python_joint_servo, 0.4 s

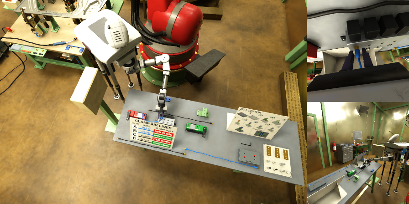R joints -59 103 105 116 -87 -26 -12, 781 -94 70, 46 -54 -71, 75 66 -1, 26. Torso joints 591. Base. Camera 1109 -469 1615, -30 26 -92, 69 73 -2
arm.servo_j([-1.022, 1.804, 1.839, 2.025, -1.524, -0.455, -0.209])
arm.gripper.move(0.026)
torso.move(0.591)
base.move(0.000, 0.000, 0.000)

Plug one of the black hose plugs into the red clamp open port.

arm.servo_j([-1.056, 1.820, 1.816, 2.050, -1.564, -0.473, -0.187])
